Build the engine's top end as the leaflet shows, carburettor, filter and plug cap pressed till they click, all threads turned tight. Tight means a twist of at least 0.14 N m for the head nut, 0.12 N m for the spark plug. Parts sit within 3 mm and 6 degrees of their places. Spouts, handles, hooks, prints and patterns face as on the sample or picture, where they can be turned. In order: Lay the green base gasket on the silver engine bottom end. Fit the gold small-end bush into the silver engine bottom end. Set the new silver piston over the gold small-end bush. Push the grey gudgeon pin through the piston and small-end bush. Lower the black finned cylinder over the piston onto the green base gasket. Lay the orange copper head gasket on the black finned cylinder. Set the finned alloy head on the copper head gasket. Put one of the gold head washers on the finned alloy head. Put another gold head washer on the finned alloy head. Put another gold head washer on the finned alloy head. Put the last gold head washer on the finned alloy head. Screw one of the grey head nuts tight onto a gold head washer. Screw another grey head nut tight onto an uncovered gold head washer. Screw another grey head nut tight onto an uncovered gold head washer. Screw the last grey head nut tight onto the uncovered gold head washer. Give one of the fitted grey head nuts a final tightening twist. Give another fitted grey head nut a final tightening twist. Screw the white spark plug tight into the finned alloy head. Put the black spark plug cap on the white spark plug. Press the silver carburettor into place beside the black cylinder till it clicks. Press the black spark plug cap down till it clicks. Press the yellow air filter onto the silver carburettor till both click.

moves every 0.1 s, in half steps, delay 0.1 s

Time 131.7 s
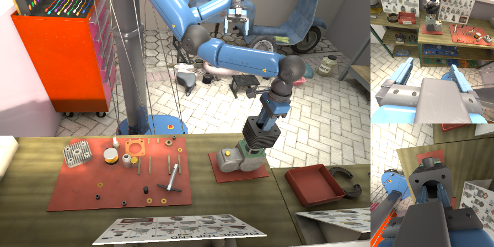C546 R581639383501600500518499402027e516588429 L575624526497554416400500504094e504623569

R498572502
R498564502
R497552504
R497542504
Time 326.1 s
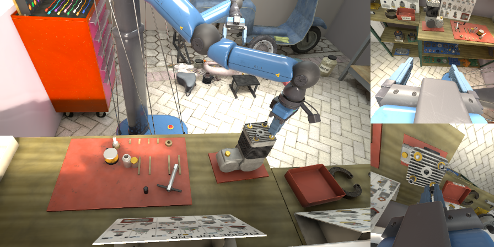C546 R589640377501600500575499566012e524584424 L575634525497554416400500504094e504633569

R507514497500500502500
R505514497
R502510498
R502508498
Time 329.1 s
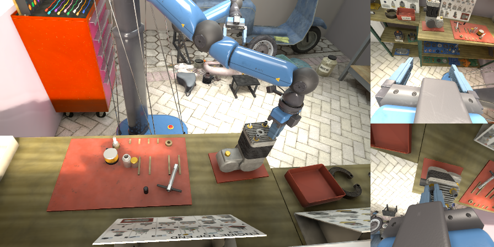C546 R590645377500600500412500452012e525581423 L575634525497554416400500504094e504633569

R500502498500608498500
R500502498500608500500
R500502498500608500500
R500502498500608500500
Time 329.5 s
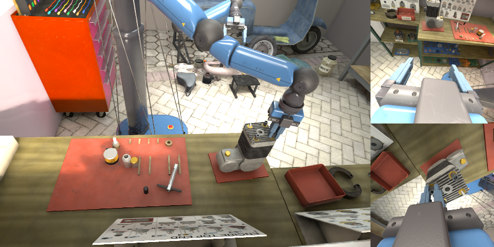C546 R590645377500600500406500533012e525580423 L575633525497554416400500504094e504633569

R500502498500608500500
R500502500500608500500
R498502500500608500500
R498502500500608500500
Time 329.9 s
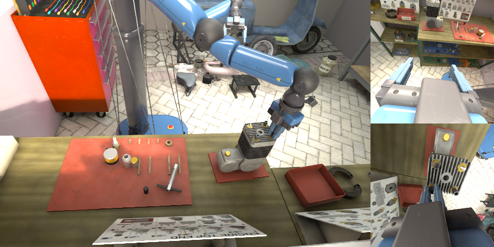C546 R590645377500600500461500592012e526579423 L575634525497554416400500504094e504633569

R498502500500608500500
R498502500500600500510
R498502500500562500509
R498502500500522500500
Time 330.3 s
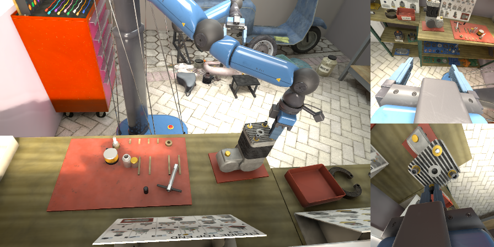C546 R590645377500600500535500594012e525579423 L575634525497554416400500504094e504633569

hold
R500500500500492500500
R502498500500454500500
R502498500500414500500
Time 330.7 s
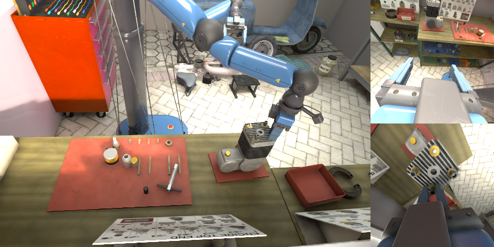C546 R590645377500600500532500595021e525579423 L575634525497554416400500504094e504633569

R500498502500398500500
R500498500500396500500
R500500500500396500500
R498500500500396500500
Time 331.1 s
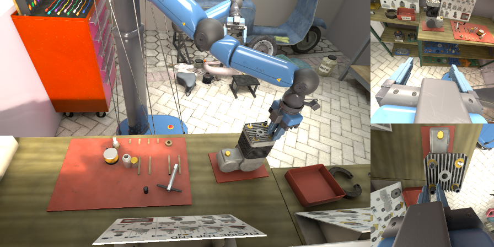C546 R590645377499600500457500590021e526579423 L575634525497554416400500504094e504633569

R498500500500396500500
R500498500500396500500
R500498500500396500500
R500500500500396500500
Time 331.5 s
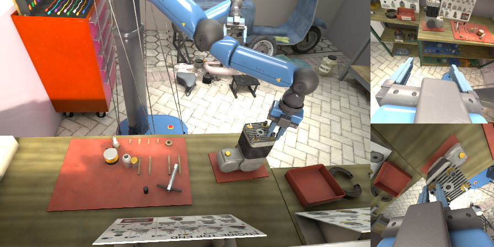C546 R590645377500600500405500532021e526579423 L575634525497554416400500504094e504633569

R500500500500394500500
R500500500500396500500
R498500502500396500500
R498498502500396500500
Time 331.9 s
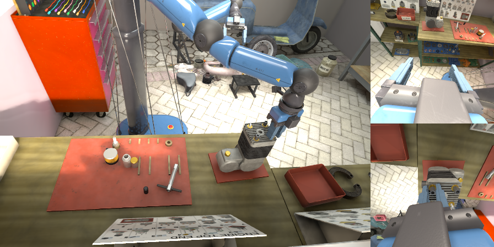C546 R590645377500600500411500454021e525580423 L575634525497554416400500504094e504633569

R500498500500396500500
R500498500500396500500
R500500500500394500500
R500500500500396500500
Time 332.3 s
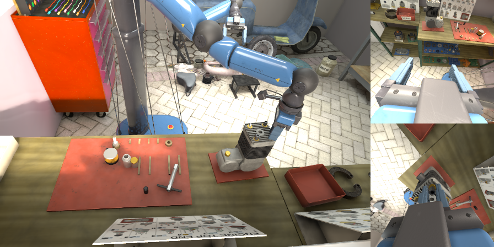C546 R590645377500600500472500404021e525581423 L575634525497554416400500504094e504633569

R500498500500396500500
R498500500500396500500
R500500500500396500500
R500500500498394500500
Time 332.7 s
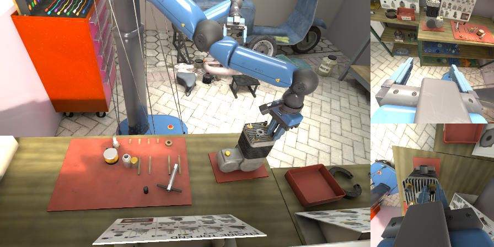C546 R590645377500600501550500413021e525580423 L575634525497554416400500504094e504633569

R500498502498394500500
R500500502500396500500
R500500500500396500500
R498500500500404500500
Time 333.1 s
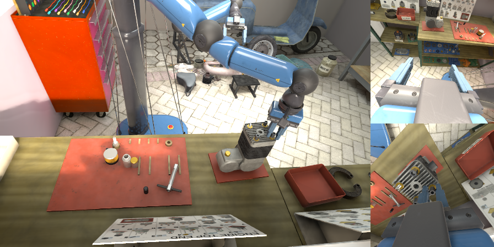C546 R590645377500600500597500476021e525580423 L575634525497554416400500504094e504633569

R498500500500440500500
R500498500
hold
R500500500500500500479
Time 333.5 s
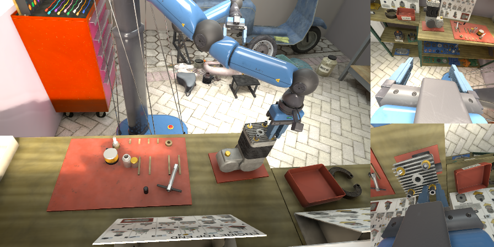C546 R590645377500600501599500513021e525580423 L575634525497554416400500504094e504633569

R500500500
hold
hold
hold
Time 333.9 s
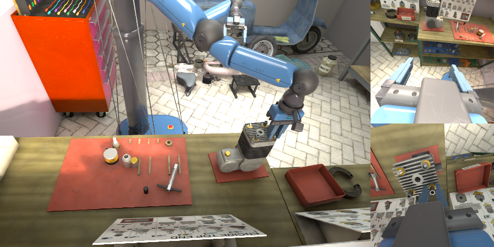C546 R590645377500600501599500513013e525580423 L575634525497554416400500504094e504633569

hold
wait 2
R500498500500546500500
R500498500500590500500
R500498500500604500500
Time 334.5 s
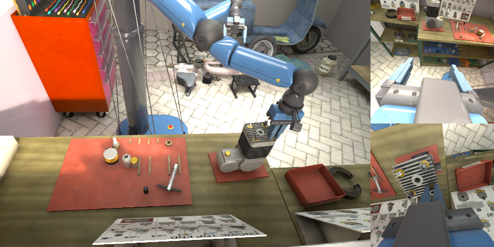C546 R590645377500600501600500498012e525580423 L575634525497554416400500504094e504633569

R500498500500606500500
R500498500500606500500
R500498500500604500500
R500498500500604500500
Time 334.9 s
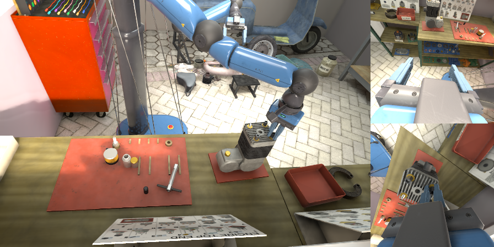C546 R590645377500600500568500427012e525580423 L575634525497554416400500504094e504633569

R500498500500606500500
R500498500500606500500
R500498500500606500500
R500498500500606500500
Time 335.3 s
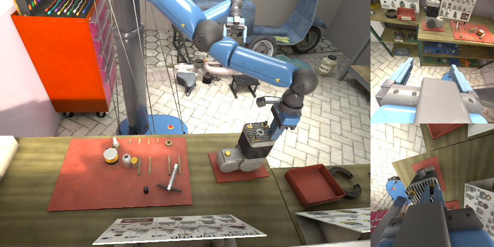C546 R590645377500600500494500400012e525581423 L575634525497554416400500504094e504633569

R500498500500606500500
R500498500500604500500
R500498500500604500500
R500498500500606500500
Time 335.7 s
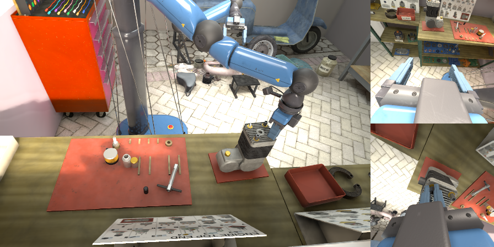C546 R590645377500600500423500436012e525580423 L575634525497554416400500504094e504633569

R500498500500606498500
R500498500500606498500
R500498500500606500500
R500498500500606500500
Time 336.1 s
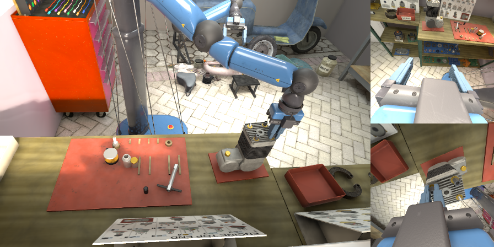C546 R590645377500600500401500512012e525580423 L575634525497554416400500504094e504633569

R500498500500604500500
R500498500500604500500
R500498500500606500500
R500498500500606500500
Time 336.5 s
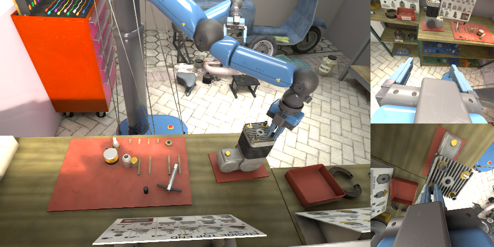C546 R590645377499600500440500580012e526580423 L575634525497554416400500504094e504633569

R500498500500606500500
R500498500500606500500
R500498500500598500510
R500498500500560500509
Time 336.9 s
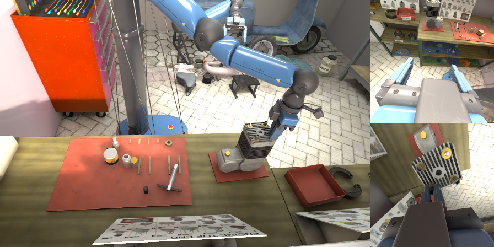C546 R590645377499600500518500598012e526579423 L575634525497554416400500504094e504633569

R500496500500520500500
hold
R498500500500492500500
R498500500500456500500
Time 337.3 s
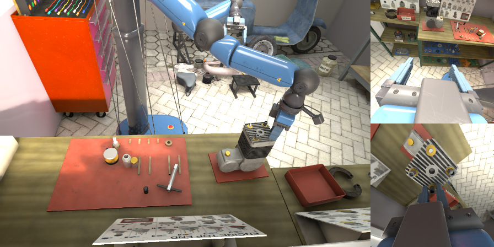C546 R590645377499600500543500590022e526579423 L575634525497554416400500504094e504633569

R498500502500416500500
R500500502500398500500
R500500500500396500500
R500500500500396500500
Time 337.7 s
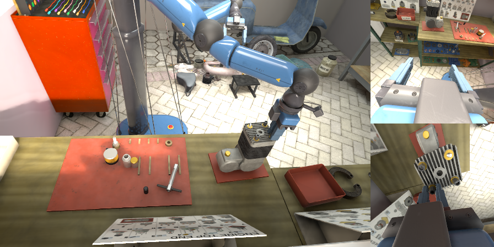C546 R590645377499600500491500600021e525579423 L575634525497554416400500504094e504633569

R500500500500396500500
R500500500500396500500
R500498500500396500500
R498500500500394500500
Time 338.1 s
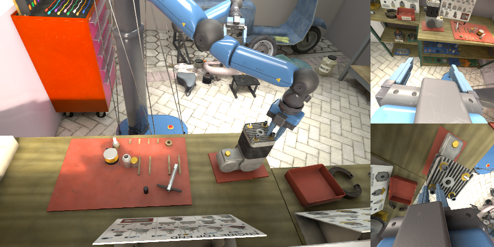C546 R590645377500600500422500563021e526579423 L575634525497554416400500504094e504633569

R498500500500394500500
R500500500500396500500
R500498502500396500500
R500498502500396500500
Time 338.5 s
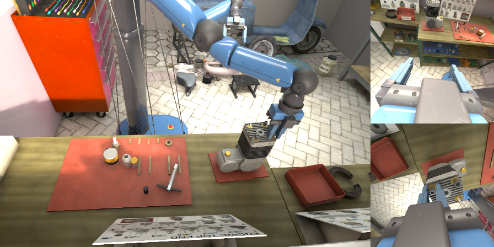C546 R590645377500600500401500487021e525580423 L575634525497554416400500504094e504633569

R500500500500396500500
R500498500500396500500
R500498500500396500500
R500500500500396500500
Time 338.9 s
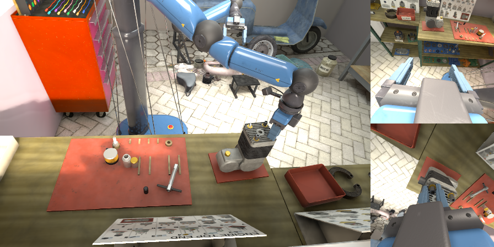C546 R590645377500600500441500420021e525580423 L575634525497554416400500504094e504633569

R498500500500396500500
R498500500500394500500
R500500500498394500500
R500498500498396500500
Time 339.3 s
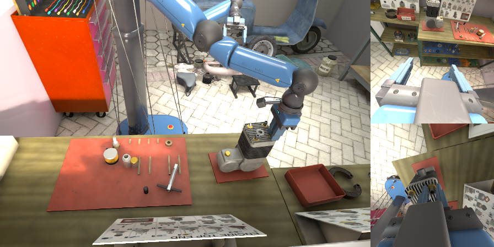C546 R590645377500600500517500401021e525580423 L575634525497554416400500504094e504633569

R500500502500396502500
R500498500500396500500
R500498500500396500500
R498500500500396500500
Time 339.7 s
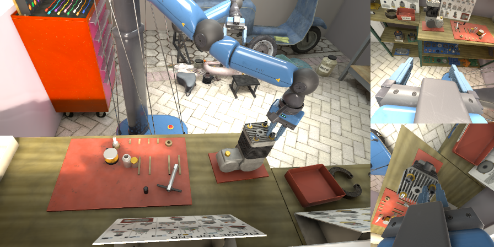C546 R590645377500600500583500444021e525580423 L575634525497554416400500504094e504633569

R500500500500402500500
R500500500500440500500
hold
R500500502500498500500
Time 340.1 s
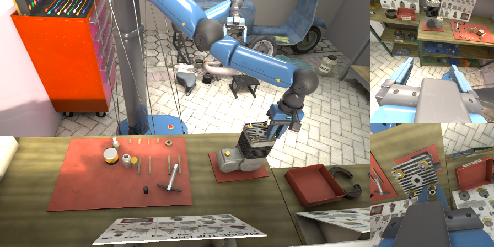C546 R590645377500600500600500506021e525579423 L575634525497554416400500504094e504633569

R500500500500500500479
hold
R498498500
hold
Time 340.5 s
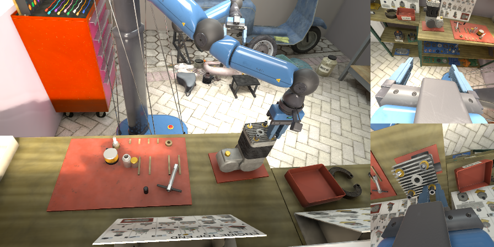C546 R590645377500600500600500508013e526579423 L575634525497554416400500504094e504633569

hold
hold
R500498500500544500500
R500498500500590500500
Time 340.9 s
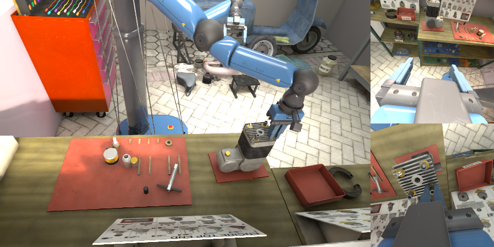C546 R590645377500600500600500508012e525580423 L575634525497554416400500504094e504633569

R500498500500604500500
R500498500500604500500
R500498500500604500500
R500498500500604500500
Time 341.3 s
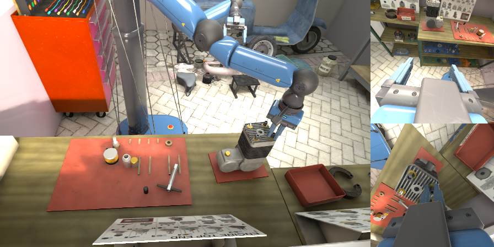C546 R590645377500600500579500438012e525580423 L575634525497554416400500504094e504633569

R500498500500604500500
R500498500500604500500
R500498500500604500500
R500498500500604500500
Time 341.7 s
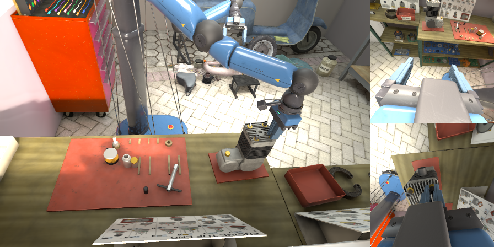C546 R590645377500600500510500401012e525580423 L575634525497554416400500504094e504633569

R500498500500604500500
R500498500500604500500
R500498500500606500500
R500498500500606500500
